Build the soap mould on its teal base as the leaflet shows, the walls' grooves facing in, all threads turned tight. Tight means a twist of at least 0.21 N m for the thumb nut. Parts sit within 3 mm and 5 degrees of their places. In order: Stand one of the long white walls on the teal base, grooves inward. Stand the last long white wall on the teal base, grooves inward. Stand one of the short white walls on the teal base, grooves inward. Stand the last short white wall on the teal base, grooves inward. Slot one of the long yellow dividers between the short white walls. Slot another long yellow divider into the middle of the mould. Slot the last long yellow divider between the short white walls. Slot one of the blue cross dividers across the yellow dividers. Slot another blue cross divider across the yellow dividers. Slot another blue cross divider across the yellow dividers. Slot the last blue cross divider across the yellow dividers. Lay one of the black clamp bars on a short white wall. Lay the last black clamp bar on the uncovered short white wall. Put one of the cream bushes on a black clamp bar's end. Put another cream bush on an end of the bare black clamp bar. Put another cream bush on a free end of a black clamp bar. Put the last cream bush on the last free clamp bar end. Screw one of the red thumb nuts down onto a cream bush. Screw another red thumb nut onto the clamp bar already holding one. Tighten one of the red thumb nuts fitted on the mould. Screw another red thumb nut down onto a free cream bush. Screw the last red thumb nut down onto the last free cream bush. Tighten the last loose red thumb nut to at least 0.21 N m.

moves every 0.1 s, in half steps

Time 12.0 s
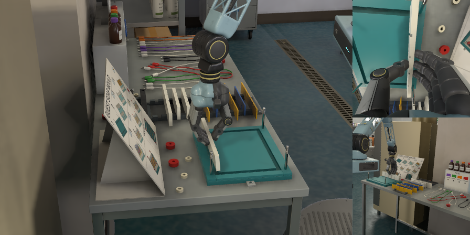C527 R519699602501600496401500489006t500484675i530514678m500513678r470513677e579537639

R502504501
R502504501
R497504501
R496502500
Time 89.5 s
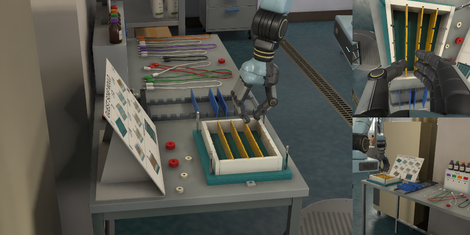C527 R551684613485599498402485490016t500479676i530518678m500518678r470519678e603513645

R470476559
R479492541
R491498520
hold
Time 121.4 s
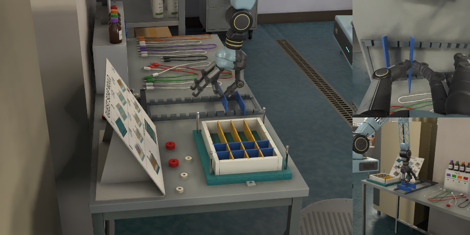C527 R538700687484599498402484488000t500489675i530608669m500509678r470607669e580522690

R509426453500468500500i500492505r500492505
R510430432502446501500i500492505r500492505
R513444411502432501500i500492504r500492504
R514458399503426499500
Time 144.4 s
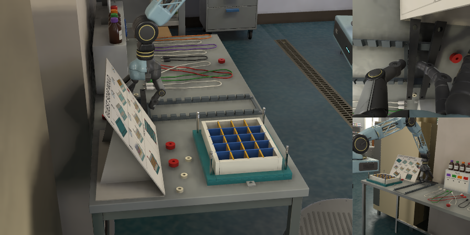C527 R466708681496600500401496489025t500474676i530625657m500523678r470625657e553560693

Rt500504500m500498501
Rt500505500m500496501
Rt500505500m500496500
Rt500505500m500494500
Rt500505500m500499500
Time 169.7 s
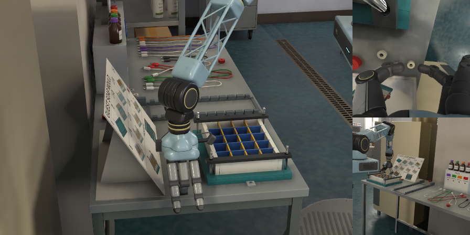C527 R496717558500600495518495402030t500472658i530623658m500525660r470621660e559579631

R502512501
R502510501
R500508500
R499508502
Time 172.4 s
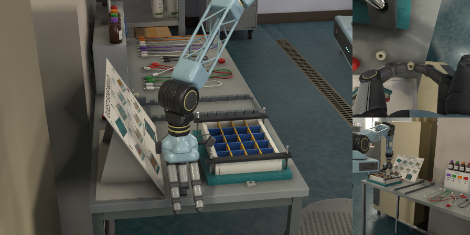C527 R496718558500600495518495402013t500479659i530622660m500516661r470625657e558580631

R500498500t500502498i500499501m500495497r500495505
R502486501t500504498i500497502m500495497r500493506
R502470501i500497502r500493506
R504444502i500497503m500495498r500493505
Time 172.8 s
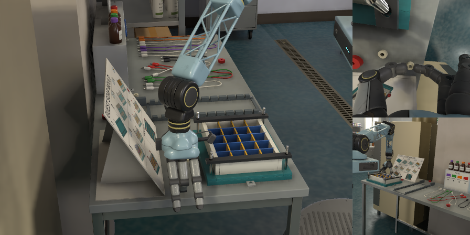C527 R496715558500600495518495402012t500479658i530618662m500515659r470617663e559578631

R507422503t500504498i500492506m500494497r500493505
R516394508t500505498m500493497r500493505
R532382517i500492505m500492497r500492505
R560398532499502497500t500506497i500493504m500491496r500492505
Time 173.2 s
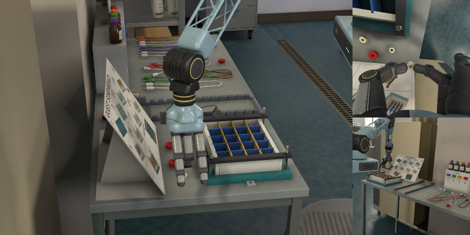C527 R501694560500600494518495402012t500479658i530609669m500514660r470608669e563563635

R583432543499504497500t500507497i500493504m500490496r500492504
R589472546499504497500i500492505m500490495r500492504
R577498538i500492505r500493504
R552514526502502496500i500493504r500493503
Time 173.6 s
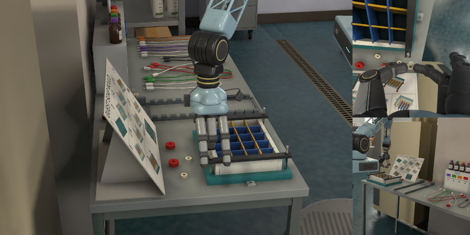C527 R517689568500600493516494401011t500480658i530600674m500515661r470599674e570545642

R528518515
hold
R503506504
hold
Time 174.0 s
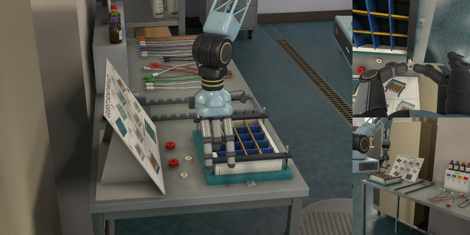C527 R519691570501600494515494401011t500480658i530598675m500515661r470595676e571545642

R502500501
hold
hold
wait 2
R497504501
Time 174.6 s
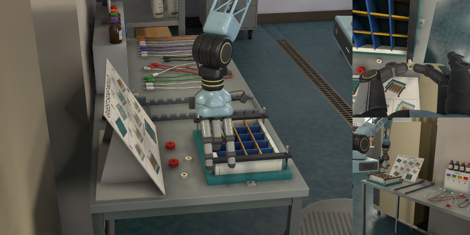C527 R520691569501600494515494401011t500480658i530598675m500515661r470595676e571545642

R497508501498500499500
R497510501
R500506500
R502504501
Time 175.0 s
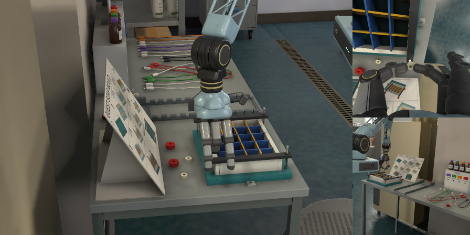C527 R519693569502600493515493401011t500480658i530598675m500515661r470595676e570546642

hold
R500502500
R499502497
R498502499
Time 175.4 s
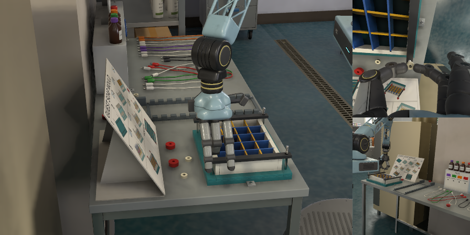C527 R519693569502600493515493401011t500480658i530598675m500515661r470595676e570546642

hold
R499502502
R501502503
hold
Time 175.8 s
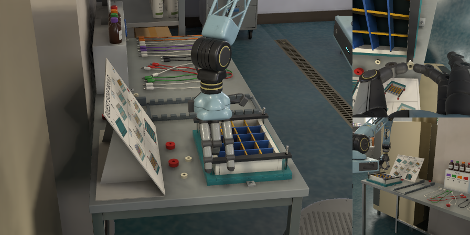C527 R519694570502600493515493401011t500480658i530598675m500515661r470595676e570546642

R502504501
R503508499
R501512498
R500512500
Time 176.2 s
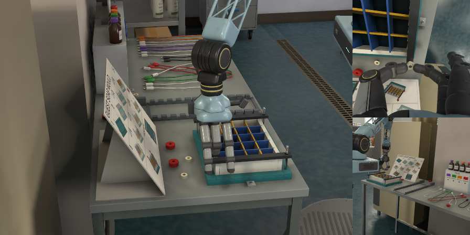C527 R519695569502600493515493401011t500480658i530598675m500515661r470595676e569547642

R500512500
R500512500
R500512500
R502510501
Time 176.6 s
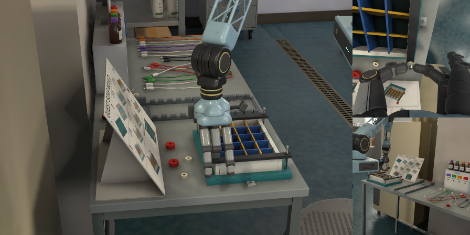C527 R519698569502600493515493401011t500480658i530598675m500515661r470595676e568549641

R502508501
R500508500
R500508500
hold
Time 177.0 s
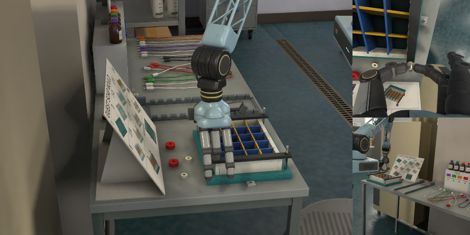C527 R519699569502600493515493401011t500480658i530598675m500515661r470595676e568550641

hold
hold
Rt500503498m500495497
R500498500t500499500m500499500
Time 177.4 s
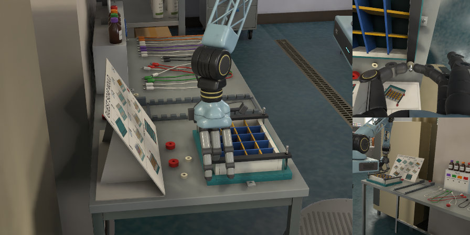C527 R519699569502600493515493401012t500480658i530598675m500515661r470595676e568550641

R500496500m500501500
Rt500499500
R502496501t500498500m500502500
Rt500496500i500513492m500506500r500513493
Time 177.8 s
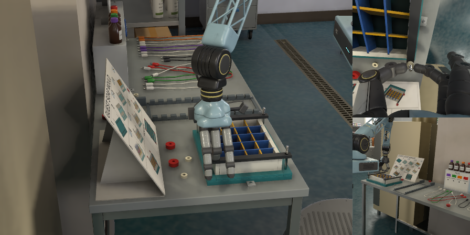C527 R519699569502600493515493401014t500478658i530598675m500516661r470595675e568550641

R500496500t500493500i500520488m500509500r500520489
R499494502t500493500i500520487m500509500
R497482501t500496500i500514490r500517489
R495468502r500511492
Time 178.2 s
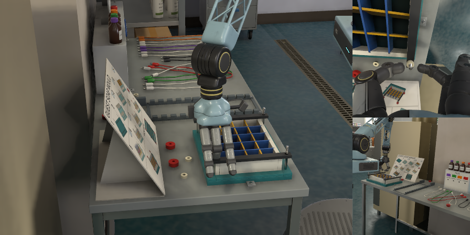C527 R519697569502600493515493401029t500472658i530619662m500525661r470619662e569549641

R478446510500502500500i500505496r500508493
R457440517502508501500i500505496
R426472527502516501500i500504496r500504496
R413520530503522499500r500503497
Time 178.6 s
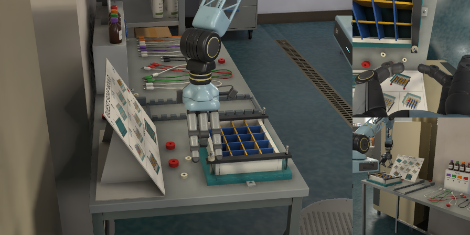C527 R509689573501600494508494400030t500472658i530622659m500526661r470620661e569546644

R426574527503518499500i500503497r500503497
R453602516502510501500i500505496r500503497
R481602509r500503497
R492584503i500503497r500503497
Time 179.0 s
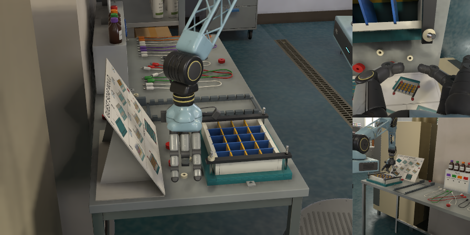C527 R500707576501600495501495400030t500472658i530625657m500526661r470618663e561560642

R499558502r500503497
R502538501r500503497
R500518500r500505496
hold
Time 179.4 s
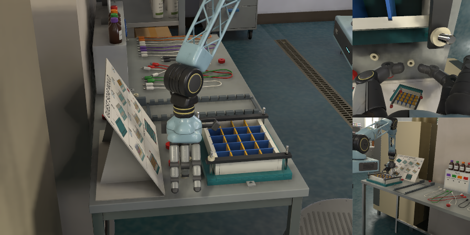C527 R500714576500600495501495400030t500472658i530625657m500526661r470617663e559566640

R500498500r500505496
Rr500505496
Rr500504496
hold
Rr500504496
hold
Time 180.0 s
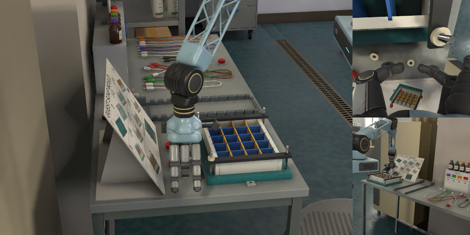C527 R500714576500600495501495400030t500472658i530625656m500526661r470621660e559566640

R500500500
R500502500
R500506500
R500510500
R500510500
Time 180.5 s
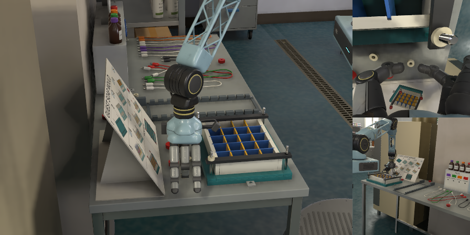C527 R500714576500600495501495400030t500472658i530625656m500526661r470621660e559567640

R500510500r500505496
R502510501
R502512501r500503497
R502512501
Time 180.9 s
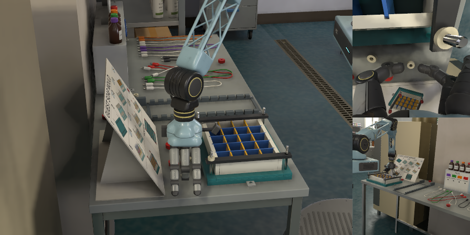C527 R500717576500600495501495400030t500472658i530625656m500526661r470625657e559568640

R500510500
R500510500
R499510502
R501510503
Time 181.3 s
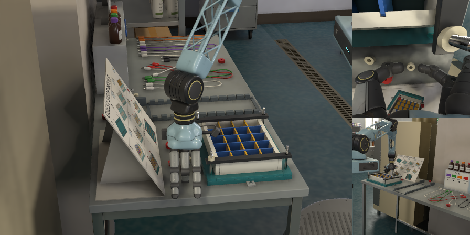C527 R500719576500600495501495400030t500472658i530625656m500526661r470625656e558570639

R500500500
hold
hold
hold
hold
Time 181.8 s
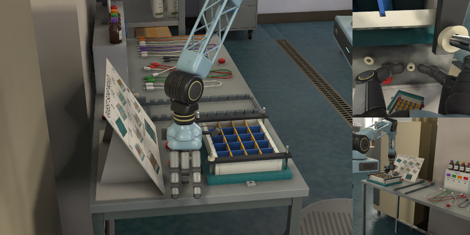C527 R500719576500600495501495400030t500472658i530625656m500526661r470625656e558570639

hold
R501496503
R501494503
hold
hold
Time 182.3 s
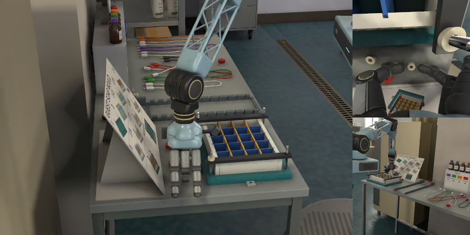C527 R500718576500600495501495400030t500472658i530625656m500526661r470625656e558569640

hold
Rt500502500m500498500
Rt500505500m500494500
hold
Rt500504500m500494500
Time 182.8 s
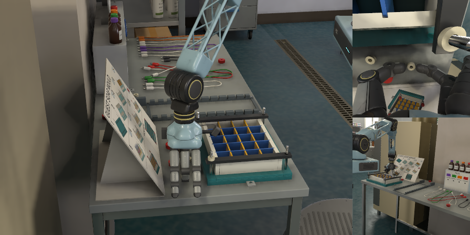C527 R500718576500600495501495400021t500476658i530625656m500521661r470625656e558569640

Rt500503500m500494499
Rt500503500m500494500
Rt500503500m500494500
Rt500504500m500495500
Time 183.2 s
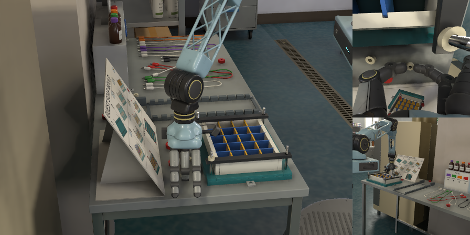C527 R500718576500600495501495400013t500478659i530625656m500515661r470625656e558569640

Rt500500499m500499499r500499501
R500500500t500502498i500497503m500496497r500497503
R500500500i500493506r500493506
R500488500t500504498i500493506m500494497r500493506
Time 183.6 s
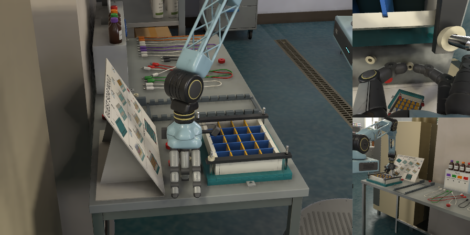C527 R500718576500600495501495400012t500479658i530621660m500514660r470621660e558569640

R502472501i500493506r500493505
R502444505t500505498i500492506m500493497r500492506
R502422514i500493505m500492496r500492506
R505398536t500506497m500491496r500492505
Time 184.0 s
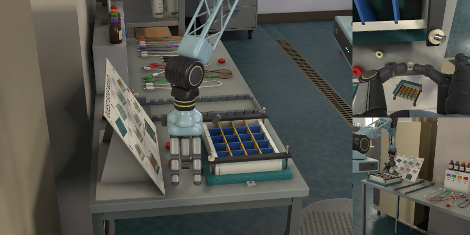C527 R500706578500600495501495400012t500479658i530612667m500514660r470612667e561562642

R511392562t500507497i500493504m500490495r500492505
R518404594498502499500i500492505r500492505
R525428617i500492505r500492505
R527460636i500492505m500489495r500493504
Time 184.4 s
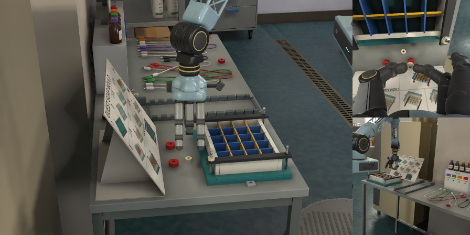C527 R504689597499600494501494400011t500479658i530604672m500514660r470602673e567543656

R529482642
R527500641
R525504631t500507496r500497501
R522508609
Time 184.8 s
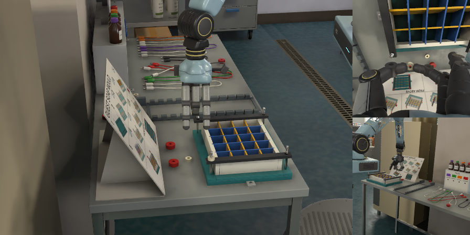C527 R510688624499600494501494400011t500479659i530599675m500514661r470598675e571533673

R517510585499502497500
R511512556r500497501
R506512534
R505508513
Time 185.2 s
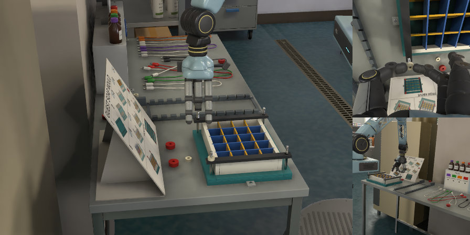C527 R512690634500600493500493400011t500479659i530599675m500514661r470595676e571532681

R502504505
hold
hold
hold
hold
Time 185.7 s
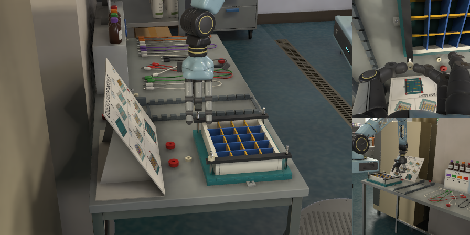C527 R512691634500600493500493400011t500479659i530599675m500514661r470594676e571532681

hold
R500502500
R503504499502498501500
R503506499
R503506499
